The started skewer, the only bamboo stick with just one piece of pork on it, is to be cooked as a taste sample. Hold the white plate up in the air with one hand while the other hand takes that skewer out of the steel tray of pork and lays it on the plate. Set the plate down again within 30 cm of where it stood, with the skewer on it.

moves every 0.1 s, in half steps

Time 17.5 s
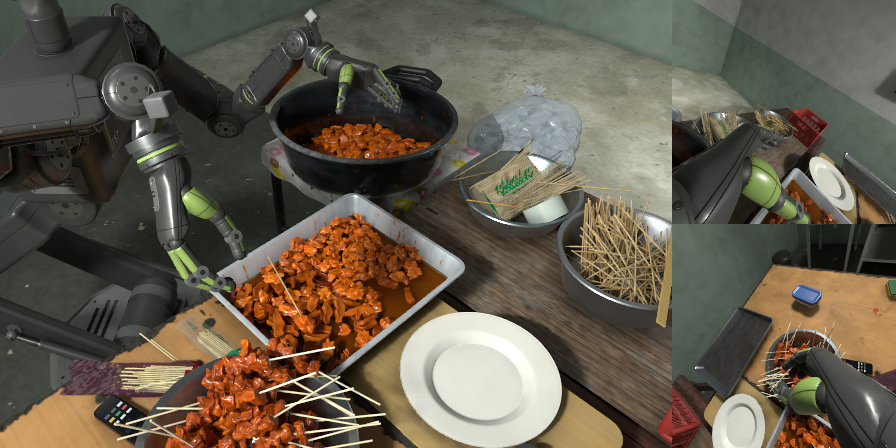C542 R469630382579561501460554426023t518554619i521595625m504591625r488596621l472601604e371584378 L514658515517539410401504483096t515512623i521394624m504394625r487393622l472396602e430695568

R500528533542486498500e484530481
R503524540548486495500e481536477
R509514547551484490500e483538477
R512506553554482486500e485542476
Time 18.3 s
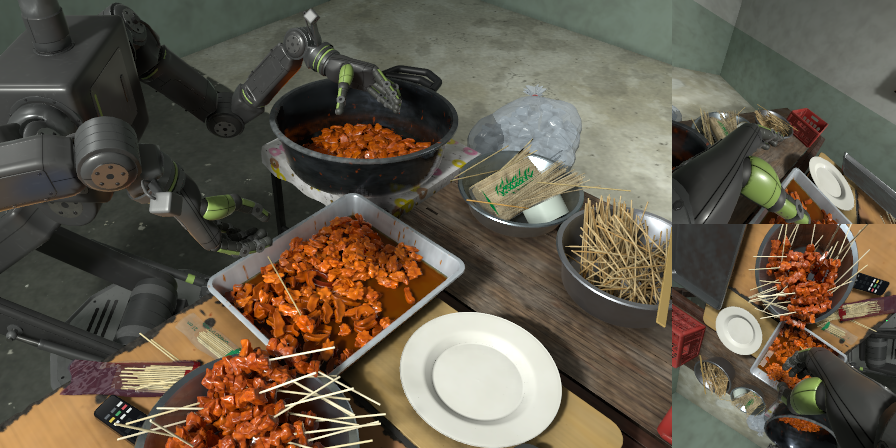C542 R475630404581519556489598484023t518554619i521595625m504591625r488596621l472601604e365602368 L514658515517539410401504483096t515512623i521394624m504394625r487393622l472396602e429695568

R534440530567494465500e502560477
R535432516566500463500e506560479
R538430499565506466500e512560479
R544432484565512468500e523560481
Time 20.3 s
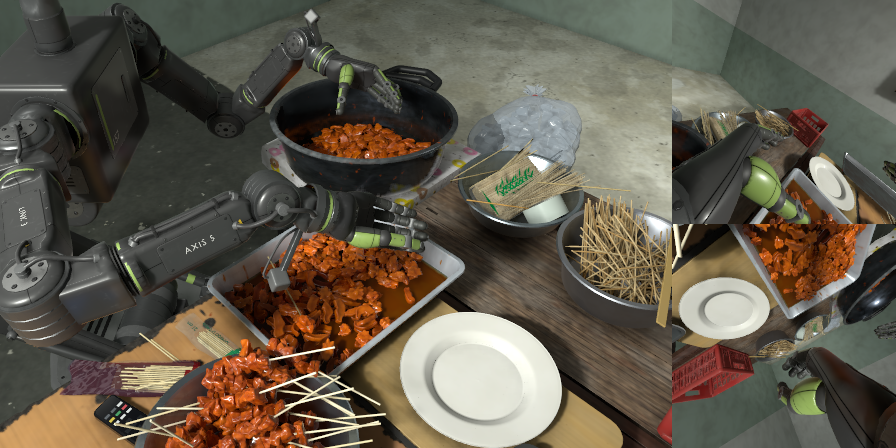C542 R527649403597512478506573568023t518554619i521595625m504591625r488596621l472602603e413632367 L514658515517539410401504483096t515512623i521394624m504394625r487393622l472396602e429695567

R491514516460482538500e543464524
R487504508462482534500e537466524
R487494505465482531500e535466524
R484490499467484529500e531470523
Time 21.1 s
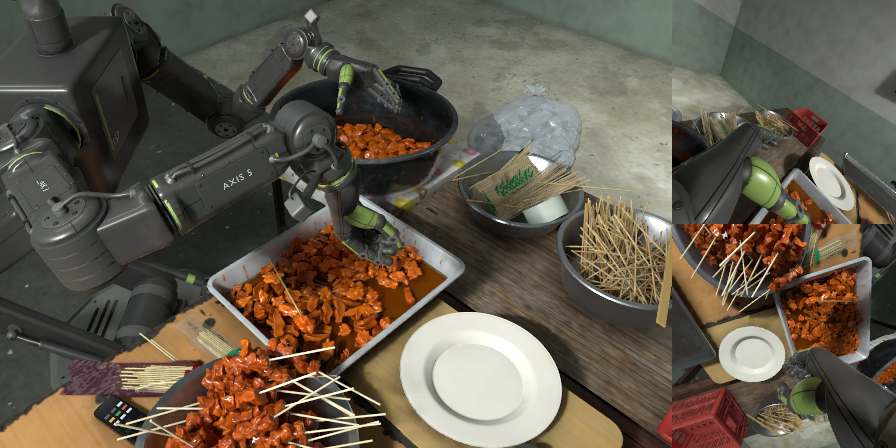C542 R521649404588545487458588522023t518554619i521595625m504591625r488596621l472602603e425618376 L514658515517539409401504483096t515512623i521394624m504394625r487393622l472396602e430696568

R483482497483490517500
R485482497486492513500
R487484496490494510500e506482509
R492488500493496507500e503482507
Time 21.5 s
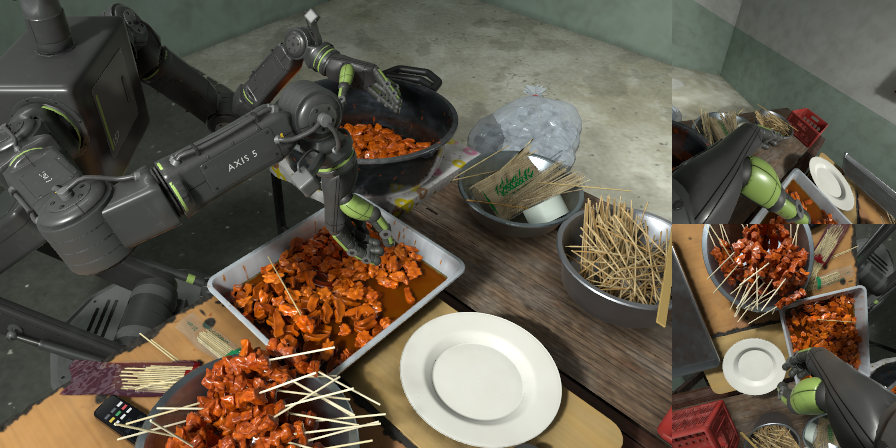C542 R518646403584553487448585510023t518554619i521595625m504591625r488596621l472602603e427614379 L514658515517539410401504483096t515512623i521394624m504394625r487393622l472396602e430696568

R494490501495498505500
hold
hold
R500500498
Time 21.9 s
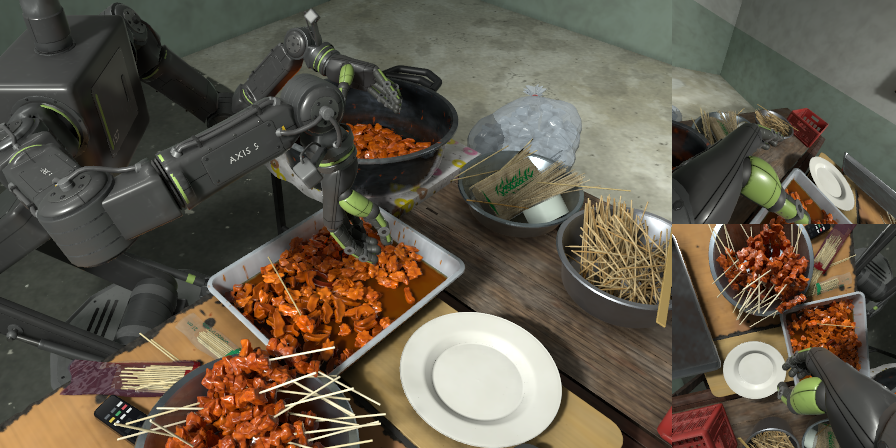C542 R517645403582555487445583508023t518554619i521595625m504591625r488596621l472602603e428613379 L514658515517539410401504483096t515512623i521394624m504394625r487393622l472396602e429695568

R507514484501502506500
R516530468500502512500
R528548454501504518500
R534560445502504522500
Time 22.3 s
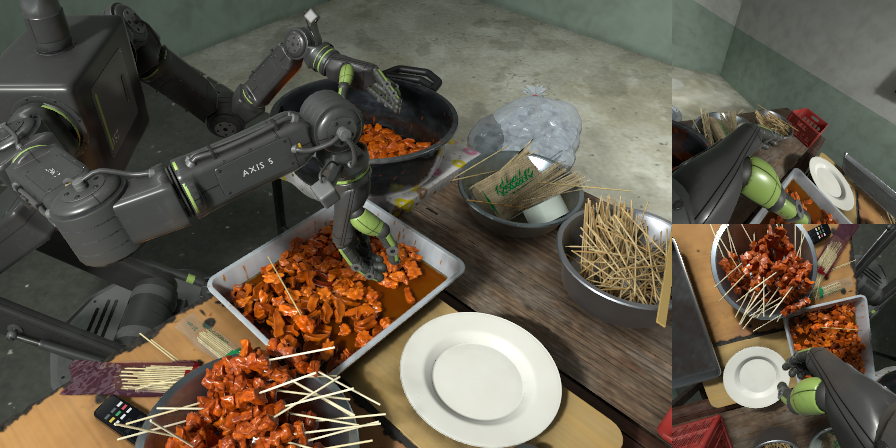C542 R521652397577562486439579509023t518554619i521595625m504591625r488596621l472602603e431615382 L514658515517539410401504483096t515512623i521394624m504394625r487393622l472396602e429695568

R534570445502504522500
R530574452499504518500
R518584468500502512500
R509588482499502506500
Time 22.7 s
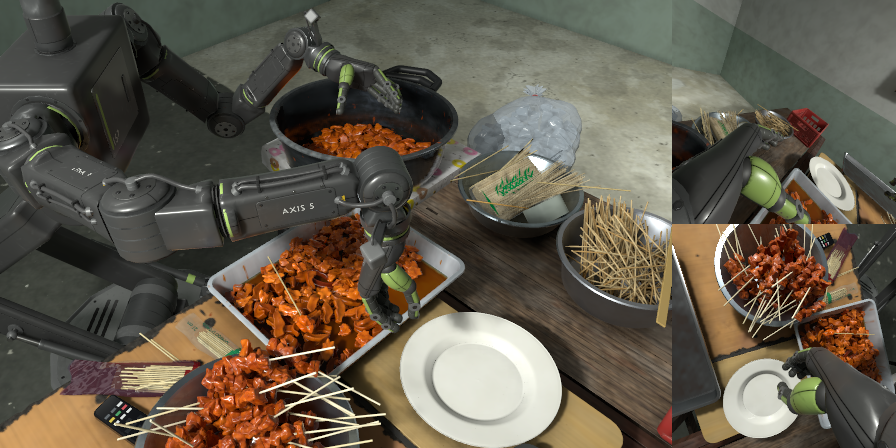C542 R527669387567572485429569511023t518554619i521595625m504591625r488596621l472602603e440622389 L514658515517539410401504483096t515512623i521394624m504394625r487393622l472396602e429695567

R502578491e509532504
R500560498e504520501
R498544502
R498530500
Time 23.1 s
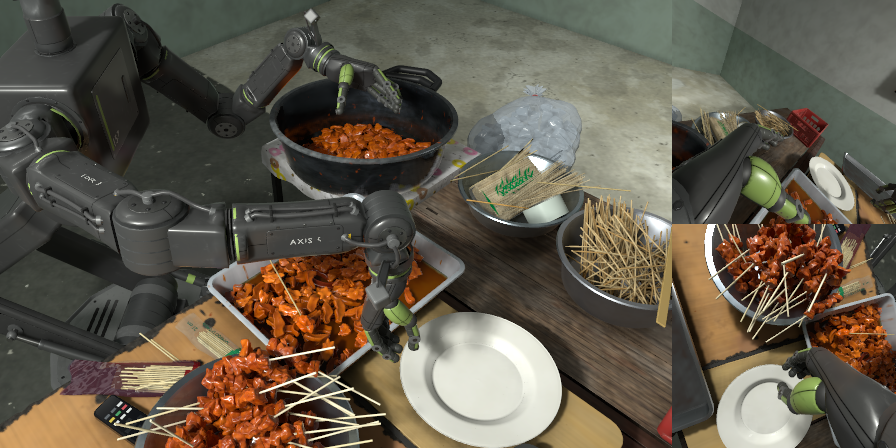C542 R528684385567573484428568511023t518554619i521595625m504591625r488596621l472602603e441627389 L514658515517539410401504483096t515512623i521394624m504394625r487393622l472396602e430696568

R498514500
hold
hold
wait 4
R496496501
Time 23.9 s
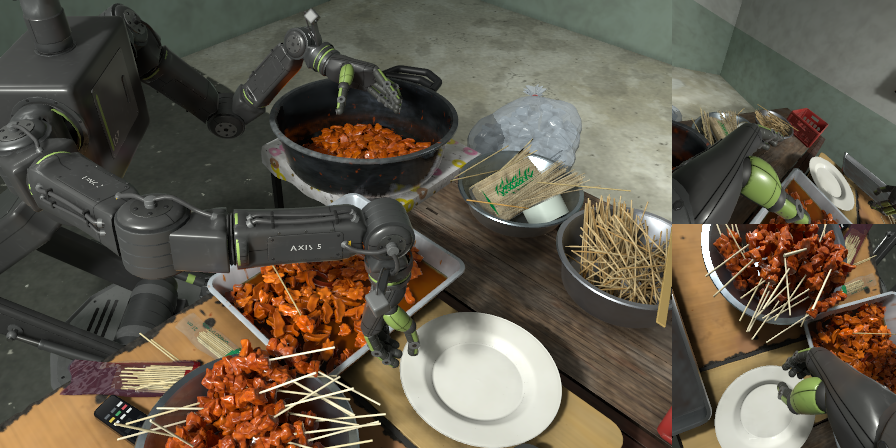C542 R527686385567573484428569512023t518554619i521595625m504591625r488596621l472602603e441629389 L514658515517539410401504483096t515512623i521394624m504394625r487393622l472396602e430696568

hold
hold
hold
R501512504
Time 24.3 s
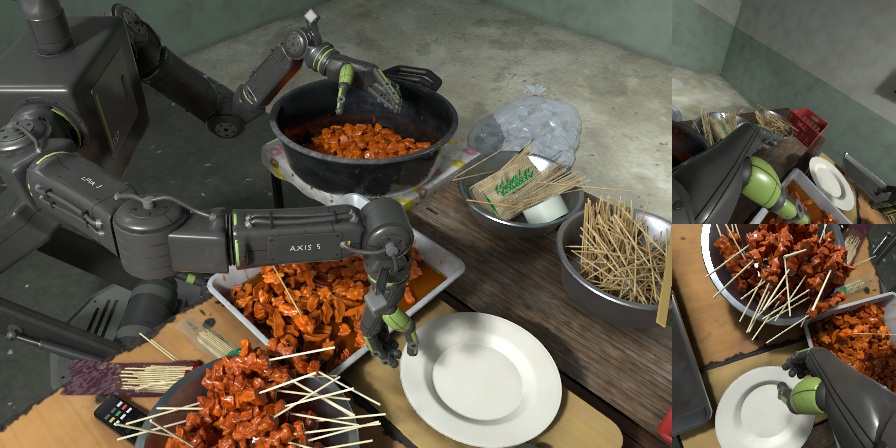C542 R527686385567573484428569512023t518554619i521595625m504591625r488596621l472602603e441628388 L514658515517539410401504483096t515512623i521394624m504394625r487393622l472396602e430696568

R501530504
R501546504502500502500
R501554504
R501560506
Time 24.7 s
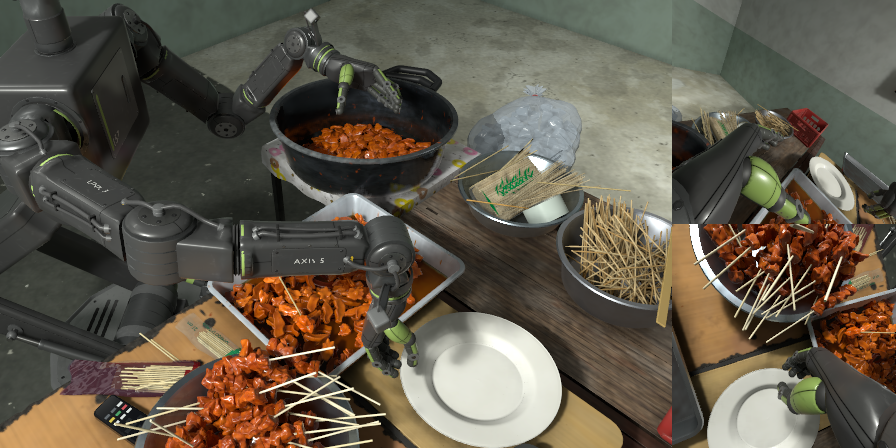C542 R528696386566573485428568512023t518554619i521595625m504591625r488596621l472602603e442633390 L514658515517539410401504483096t515512623i521394624m504394625r487393622l472396602e430696568

R499560504
R499558504
R498556502
R498546500
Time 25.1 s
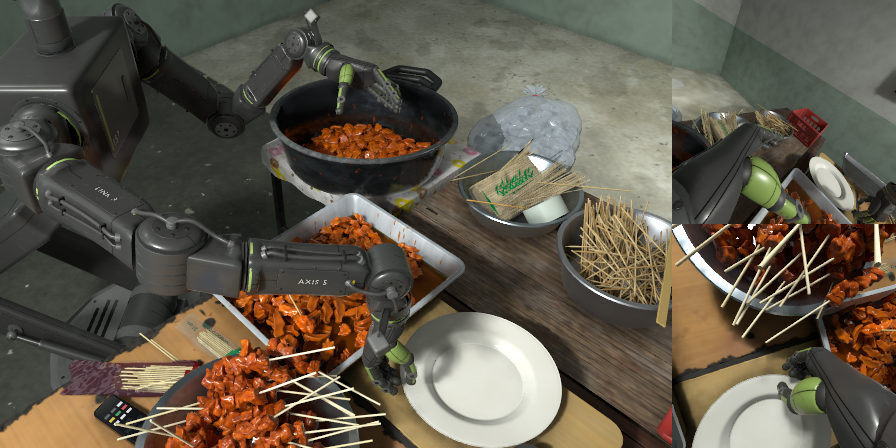C542 R528709386566573485428568512023t518554619i521595625m504591625r488596621l472602603e443640392 L514658515517539410401504483096t515512623i521394624m504394625r487393622l472396602e430696568

R498534500
R498520502
R498512502500500498500
R503502504500498492500e495494493
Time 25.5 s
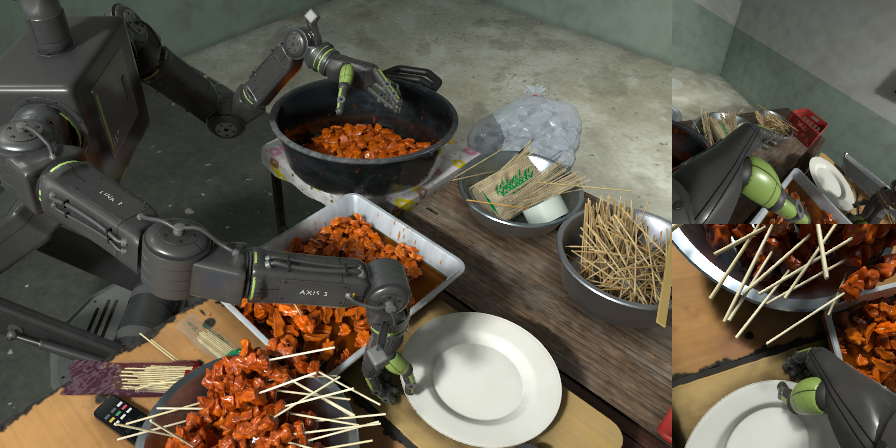C542 R528715386567573485428568512023t518554619i521595625m504591625r488596621l472602603e444644393 L514658515517539410401504483096t515512623i521394624m504394625r487393622l472396602e430696568

R507496505499496484500
R509492506500494480500
R511494506500494478500
R511494506500496476500
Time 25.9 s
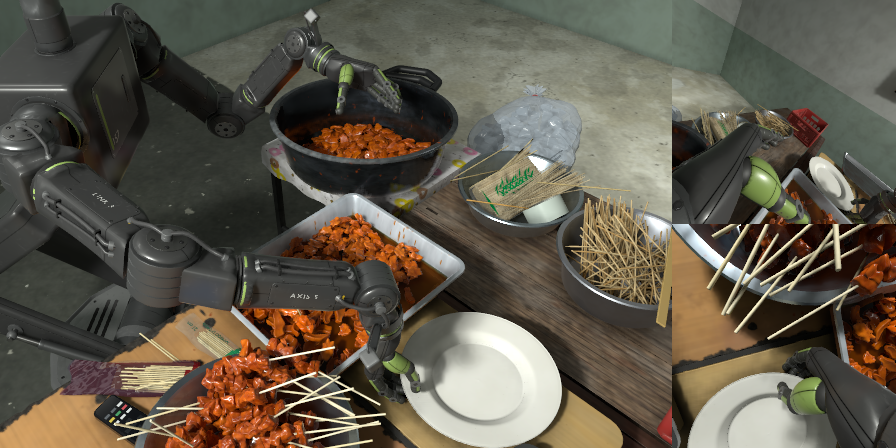C542 R531714387576563487438578510023t518554619i521594625m504591625r488596621l472602603e440642388 L514658515517539410401504483096t515512623i521394624m504394625r487393622l472396602e430696568

R512496508498496476500
R510496508498494476500
R510496508498494478500
R509496504499498482500
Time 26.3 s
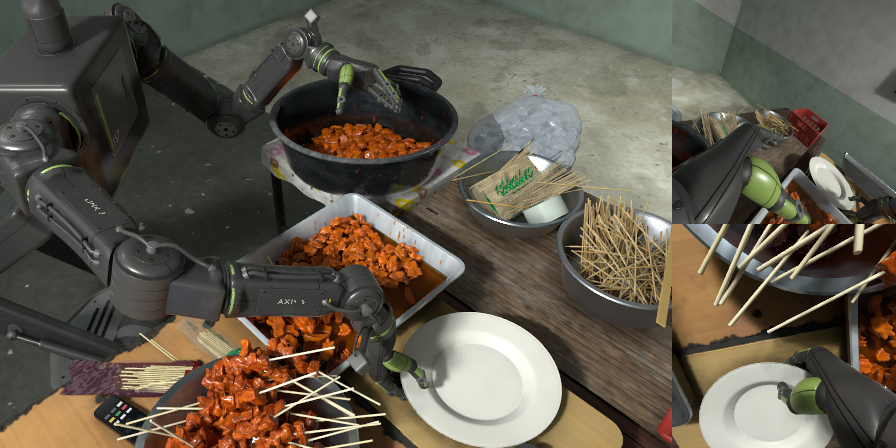C542 R534713389587549489452587506023t518554619i521594625m504591625r488596621l472603603e436643384 L514658515517539410401504483096t515512623i521394624m504394625r487393622l472396602e430696568

R507496505497500486500
R505496505498500490500l499501499
R505498503499500492500
hold
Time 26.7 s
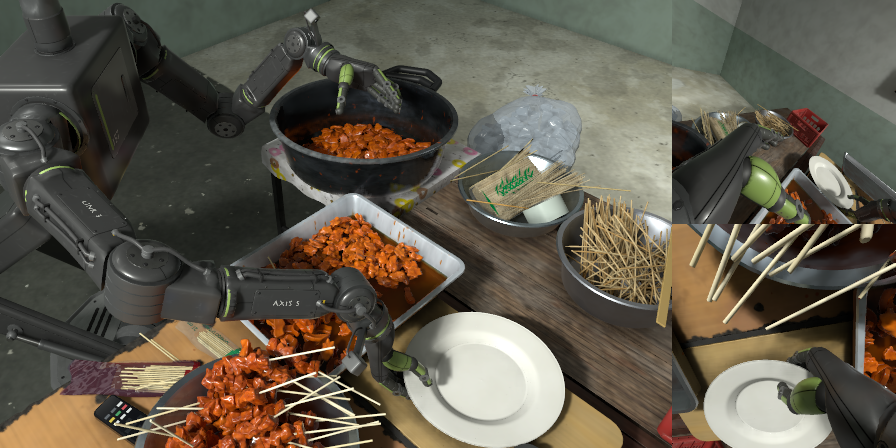C542 R535713389590542489459591505023t518554619i521594625m504591625r488596621l472603603e435643383 L514658515517539410401504483096t515512623i521394624m504394625r487393622l472396602e430696568

Rl498504498
R500498502m500500501l498504498
hold
Rl501500500
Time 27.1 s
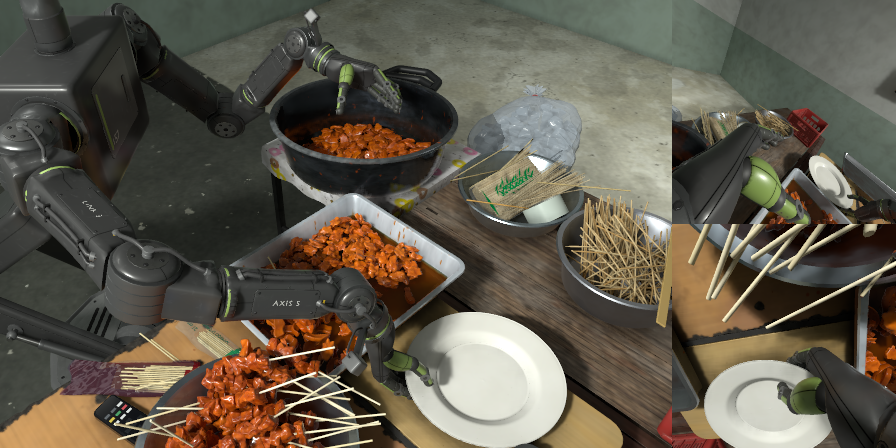C542 R536713390590541489459591505023t518554619i521594625m504590626r488596621l471606601e435643383 L514658515517539410401504483096t515512623i521394624m504394625r487393622l472396602e430696568

Rm500501500l501498501
Rt497486506i500494500m500496499r500494500l501495503
hold
Ri500494500m500500499r500494500
Rt499498501i500494500r500494500l500497502
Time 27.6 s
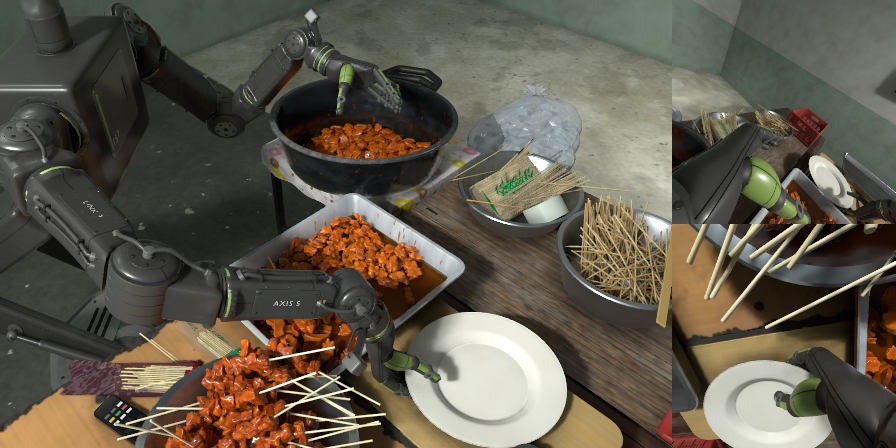C542 R536713390590541489459591505032t515541624i521588625m504589625r488590621l472602604e435644383 L514658515517539410401504483096t515512623i521394624m504394625r487393622l472396602e430696568

Ri500494500m500502500r500499500l500501500
Rt500502499i500498500m500499500r500499500l501500500
Rt501511496i500494500m500496500r500498500
Rt502521491i500488500m500493500r500496500l500498501
Rt503526486i500483499m500491499r500495500
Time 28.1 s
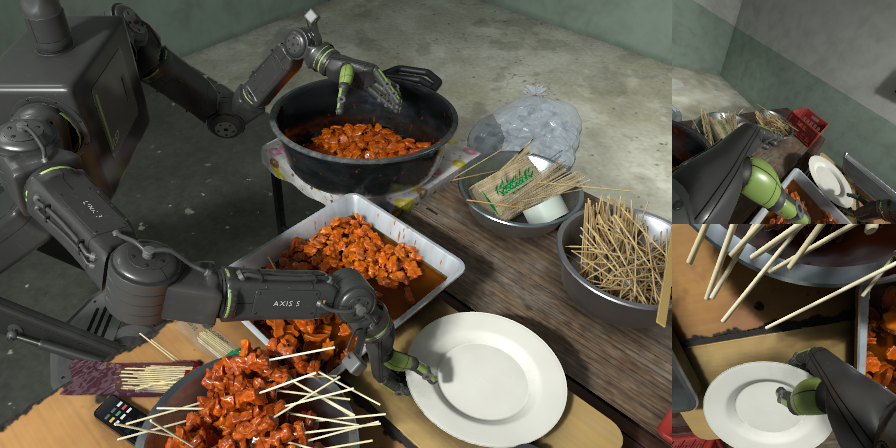C542 R536713390590541489459591505018t516552621i521583625m504586625r488588621l473601604e435644383 L514658515517539410401504483096t515512623i521394624m504394625r487393622l472396602e430696568

Rt503518490r500495500
Rt501512495i499487498m500493499r500495500
Rt500506500i499488498r500496500
Rr500496500
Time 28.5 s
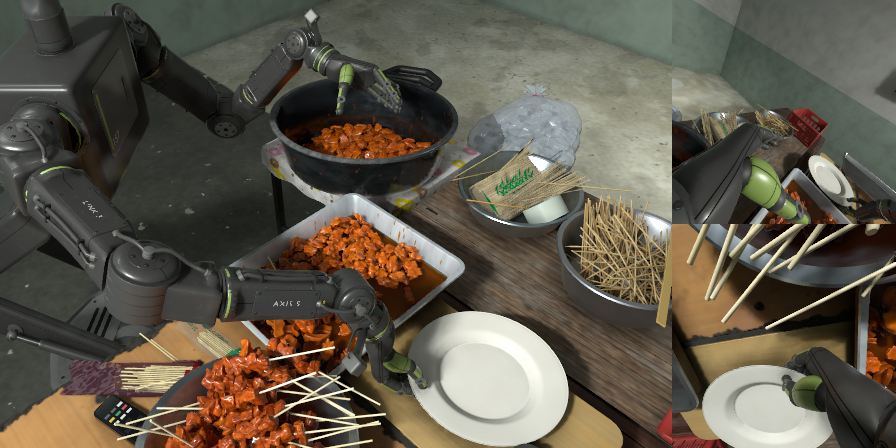C542 R536713389590541489459591505000t517567615i521577625m504579625r488582621l472599605e435644383 L514658515517539410401504483096t515512623i521394624m504394625r487393622l472396602e430696568

Rt501506497i500487498m500495499r500496500l500501500
Rt501508496i500484497m500492499
Rr500496500
Rt501509495l500498501
Rl500498501
Rt502510494i499484497l500498501
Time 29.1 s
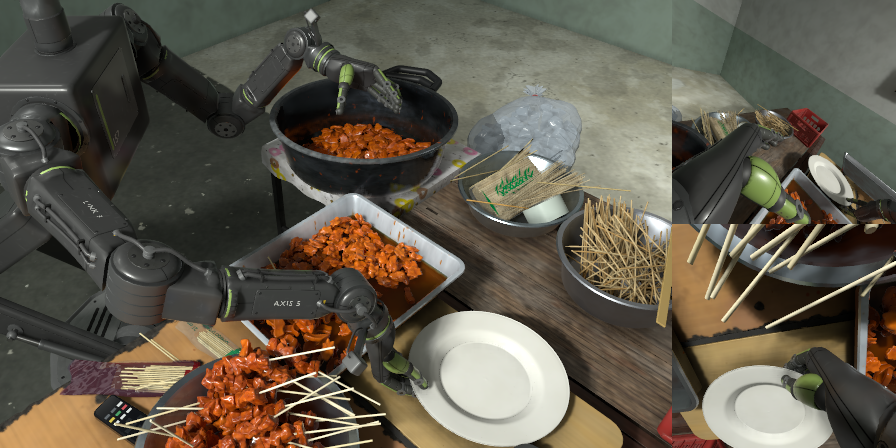C542 R536713390590541489459591505000t517567616i521577625m504579625r487581622l473597606e435644383 L514658515517539410401504483096t515512623i521394624m504394625r487393622l472396602e430696568

Li499500500m500507500r500502500
Li497500500m500533494r500520501l501508504
Rm500492498l500498501 Li495500500m501555473r501552487l503537506
Li495500500m502551457r502563458l507561486
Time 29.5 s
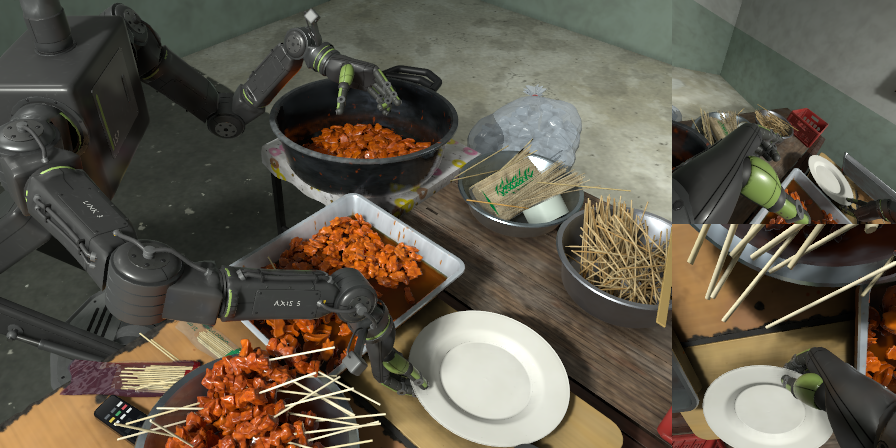C542 R536713390590541489459591505000t517568616i521577626m504579625r487581622l473596607e435644383 L514658515517539410401504483080t515512623i517395624m504440610r488432617l473420609e430696568

Lm502528460r502543447l506554460
Lm501509478r502515460l505528455
Rt502510493l500498501 Lm500502492r501501486l501504473
Lm500501495r500500498l500500491
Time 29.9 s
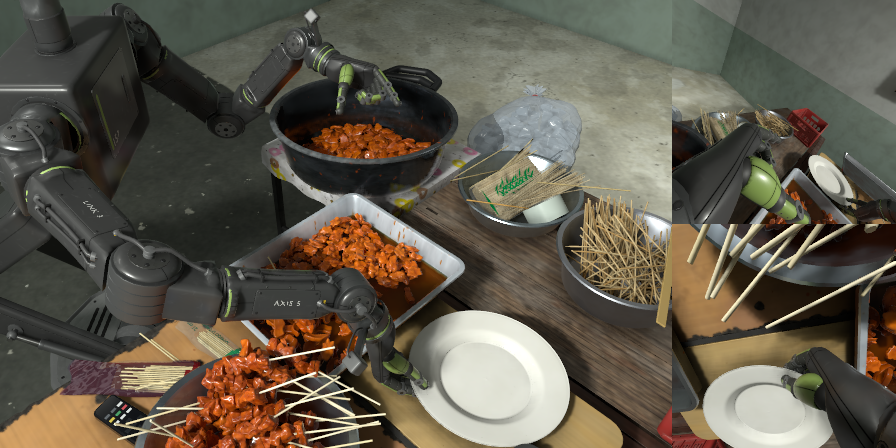C542 R536713390590541489459591505000t517568616i521577626m504579625r487581622l473594607e435644383 L514658515517539410401504483072t515512623i515395624m506456578r490460569l479461564e430696568

Lm500500496r500500498
Lr500499497l500500498
Rt502511493l500498501
Lr500500498l500500498
Ll500500498
hold
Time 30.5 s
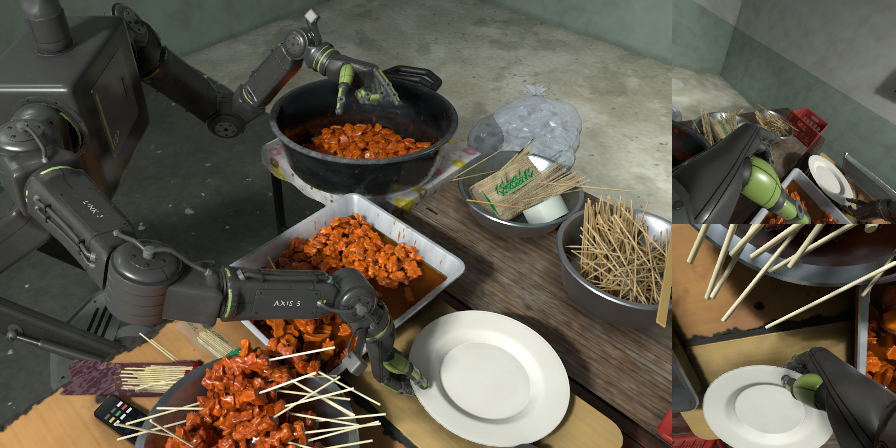C542 R536713390590541489459591505000t517567616i521577626m504579625r487581622l473591609e435644383 L514658515517539410401504483072t515512623i515395624m506456575r490460566l478461560e430696568

Rl500498501
hold
hold
hold
Rt502512492r500496500
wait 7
Rt502513491l500499500
hold
hold
Rl500498501
hold
hold
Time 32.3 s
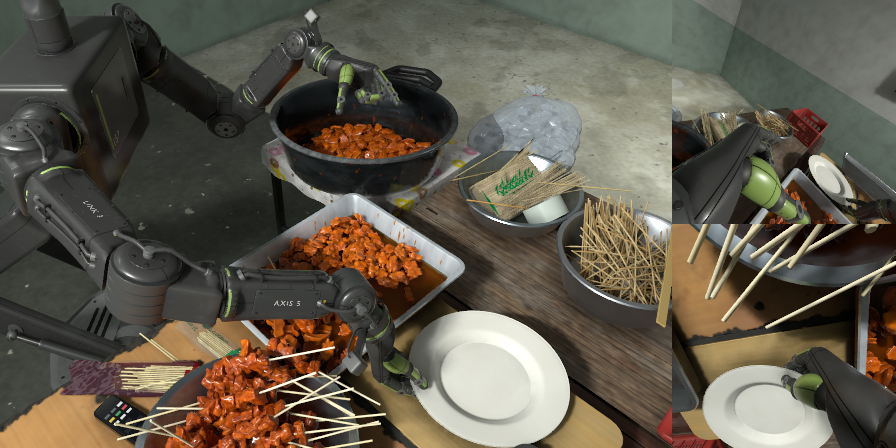C542 R536713390590541489459591505000t517568616i521577626m504579625r487580622l472589609e435644383 L514658515517539410401504483072t515512623i515395624m506456575r490460566l478461560e430696568

Rl500499500
hold
hold
Rt503514490r500496499l500501500
hold
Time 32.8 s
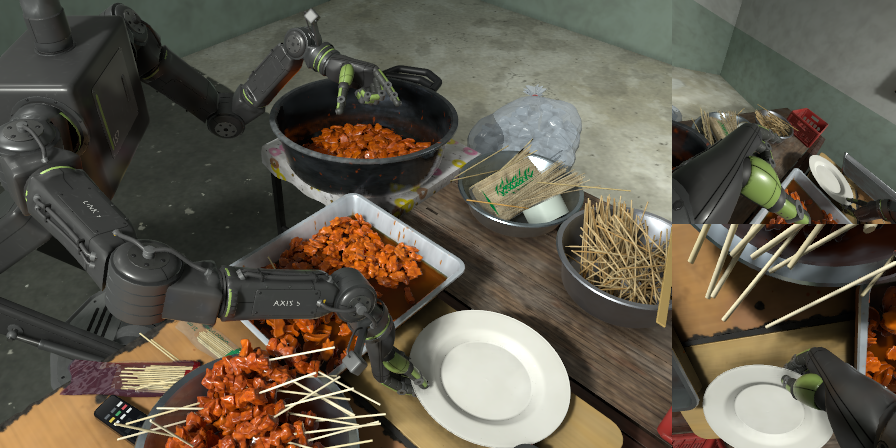C542 R536713390590541489459591504000t517567616i521577626m504578625r487579622l472588609e435643383 L514658515517539410401504483072t515512623i515395624m506456575r490460566l478461560e430696568

hold
hold
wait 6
Rt503515489l500499500
hold
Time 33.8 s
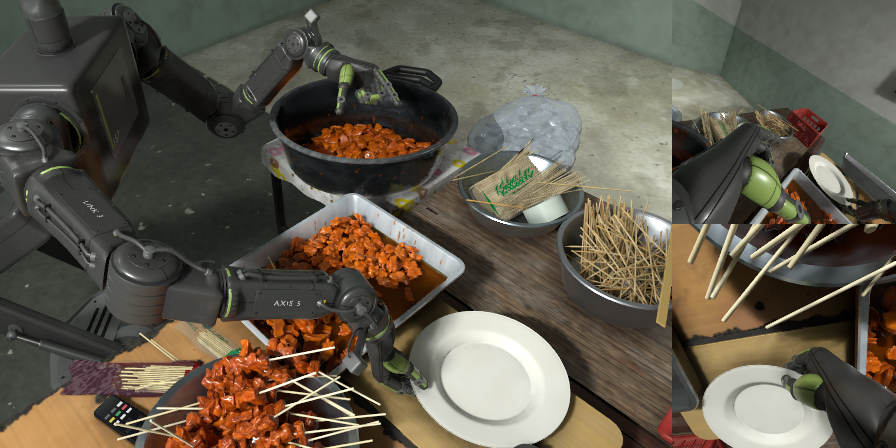C542 R536713390590541489459591505000t517568616i521577626m504578625r487580622l472589609e435644383 L514658515517539410401504483072t515512623i515395624m506456575r490460566l478461560e430696568

hold
hold
hold
hold
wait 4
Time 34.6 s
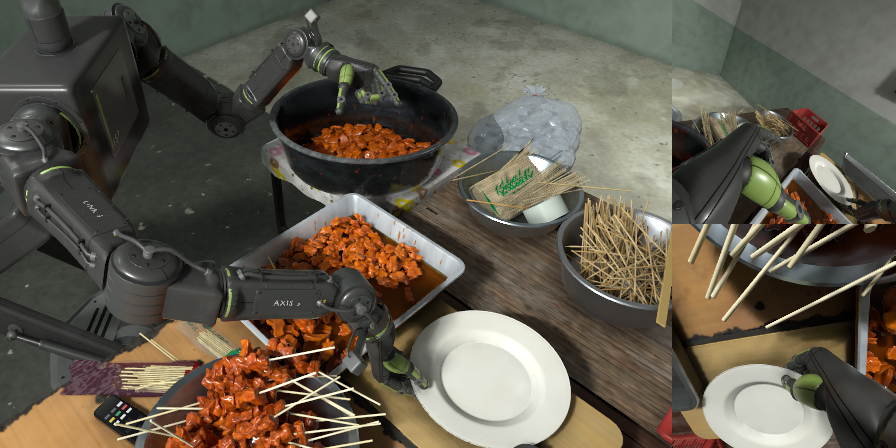C542 R536713390590541489459591504000t517567616i521577626m504578625r487579622l472588610e435643383 L514658515517539410401504483072t515512623i515395624m506456575r490460566l478461560e430696568

R499482504502502498500t503516488r501497500 L491502483504500501500t500495502i500510502
R499468506501502496500 L481506463509498504500t500488501i500517498
R498454509500504492500 L472508446514498508500t500489501i500516497
R496444513498504488500 L468510435518498509500t500489499i500513489
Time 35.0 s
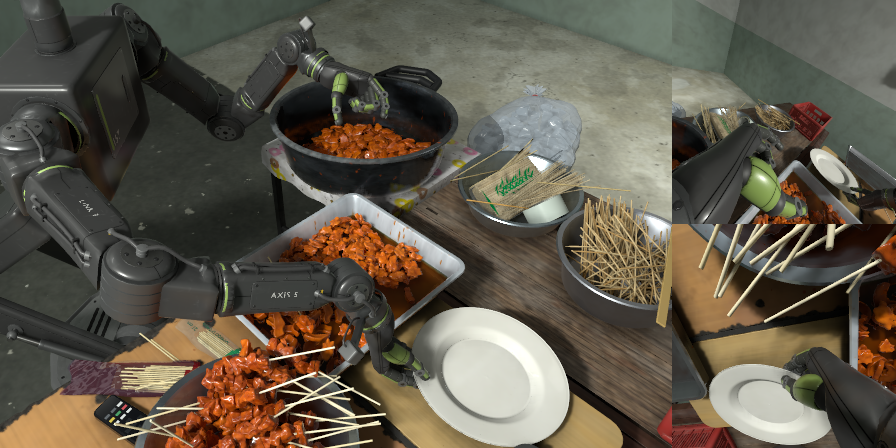C542 R536706391592538487463593505000t517567616i521577626m504579625r488580622l473586610e434641382 L510660506516547413402501483052t515501624i515413622m506456575r490460566l478461560e430696565

R497444517497506482500 L466512429520498508500t500490494i501512485e520488488
R500450520494506479500 L466514429520498508500t500488487i501511487e526482495
R500456520493506473500 L467514431520496508500t500488484i501510493e532474496
R500458522492504469500t503520486r500497499 L466514427520498508500t501490487i501509498e538466495
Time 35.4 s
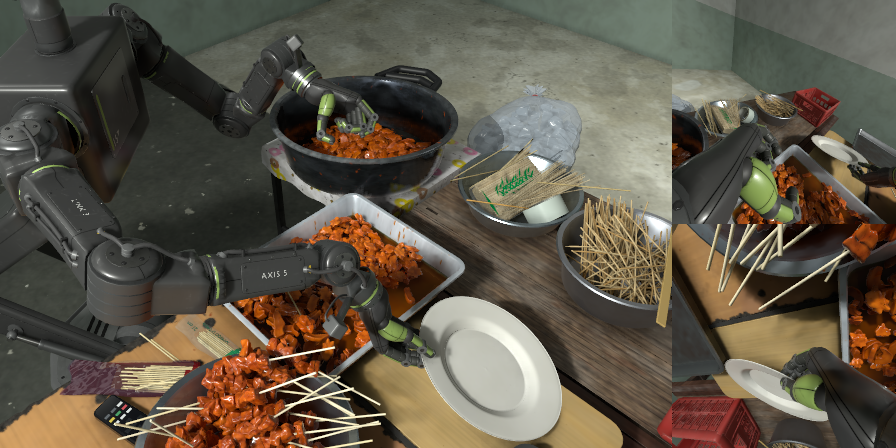C542 R536696394596521482479598502000t516564618i521578626m504580625r488580622l473585610e431639379 L504664490515560422402498480029t516486610i516427608m506456575r490460566l478461560e436692562

R500462520490504469500 L466514429518498509500t501488494i501505500e543460492
R500462520490504469500e498506498 L466514429518498509500t501490498i500505500e546454485
R499466518490504469500t505524483r500499500 L464514429520498508500i500501500e549450477
R501464516490504467500 L464514429520498510500t500499498i501505498m500500498r500500499l501499499e549444467
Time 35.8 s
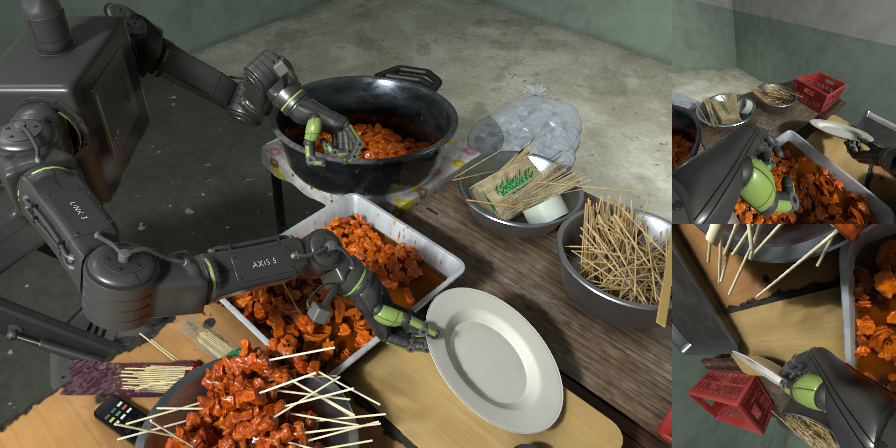C542 R536689398598500478499600495004t516562619i521579626m504582625r488580622l473585610e430640378 L497669475512572431403494477016t517475607i517432608m506456574r490460566l478461560e445683559

R503462518489504465500 L467516431520498510500t500502500i500503500m501500500r500499500e547442459
R503462518489504463500 L467516431518498509500t500499500e540442452
R501462516487504464500 L467518431518498509500t501497501m500500501r500500501e532450441
R501456516488504466500 L467518431518498509500t501496500l500501501e526450432
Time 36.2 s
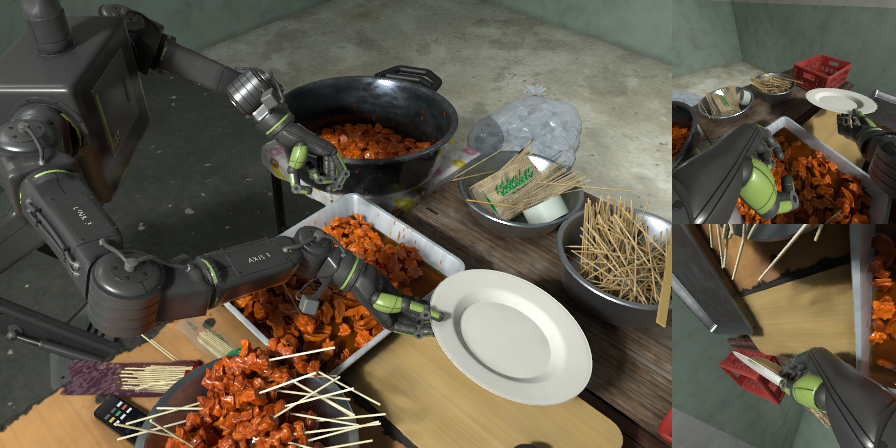C542 R537682401594476476521597486004t516562619i521579626m504582625r488580622l473585610e430644379 L490673460507581442404490474013t517474607i517435608m506457574r490460566l479460559e454671549

R503448514490500467500 L467520431520498508500t501496498i501504498m499500499r500501500l500501500e519452427
R502442510490494469500 L467522431520498508500t501491497i502510496m500500497r500500497l500500498e515446426
R501442494494484477500 L467526433518498509500t500499499i500502499m500499500r500500499l500500499e509446429
R498444480495476485500 L470530436518498509500t500501502i499496502m500500501r500500501l500500501e503446430
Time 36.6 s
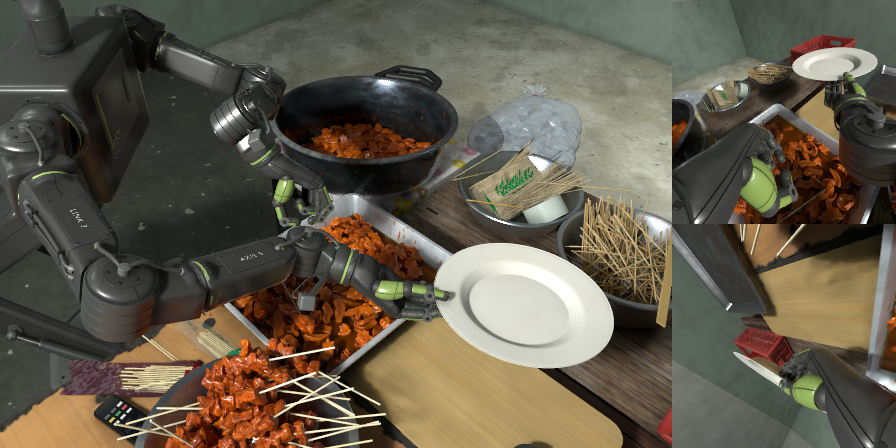C542 R538671402591461485537592484005t516562619i521580626m504583625r488580622l473586610e428644377 L484679445503589455405488470006t518469605i518440606m506456573r490460565l479461558e457660534

R497446472496470489500 L470536438516498509500e497450429
R498450470498468490500 L471542440516498507500l500500501e491454430
R498454470499468494500 L477552451513498506500t500501500i500499500e486468437
R498456470499468494500 L481558463509498504500
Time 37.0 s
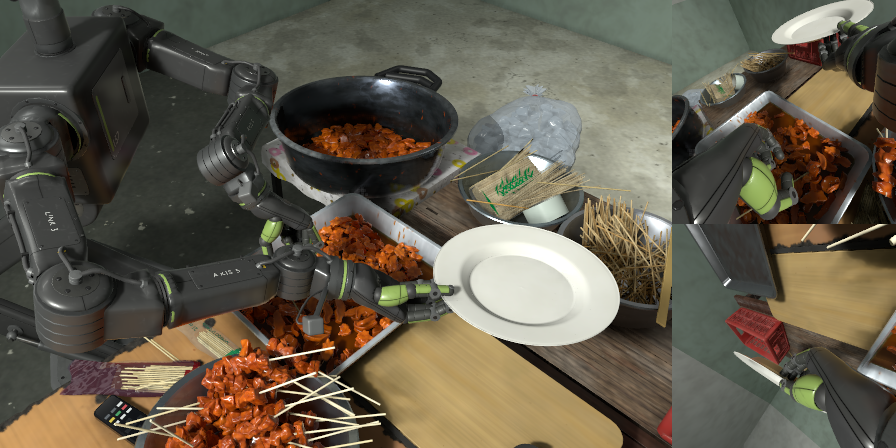C542 R537662396591459507542591493005t516562619i521580626m504582625r488580622l473586610e418639370 L479690433499594465407486467011t518471607i518435608m506457574r490460566l479461560e456651519

R496456470501470494500 L488566482505500503500
R499454472501470494500 L493572495
R500456476501472494500 L498564502500500500500
R498462480501476496500 L498550502
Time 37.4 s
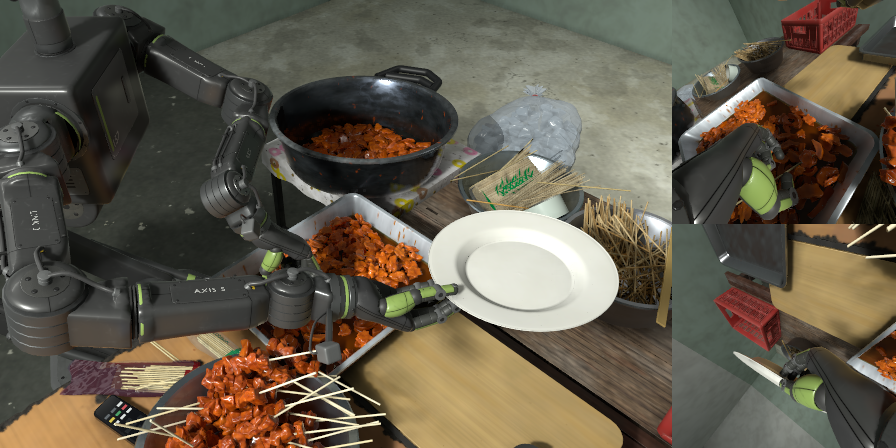C542 R537655390587458526543590502005t516562619i521580626m504582625r488580622l473586610e412636367 L478705431497594466407486467011t518471607i518435608m506457574r490460566l479461560e452657516

R497466486501482494500 L498534500
R498470490501488494500 L496524503e495506497
R500478498503494493500 L498510502
L498500502
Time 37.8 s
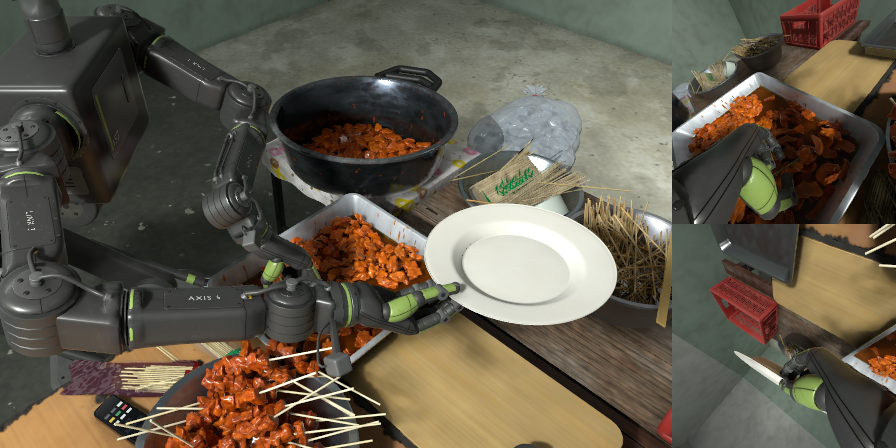C542 R537652387585458532543590505004t516562619i521579626m504582625r488580622l473586610e411635366 L478710431498594466407486467011t518471607i518435608m506457574r490460566l479461560e451659516

R499490506
Rm501489499r499500501
hold
hold
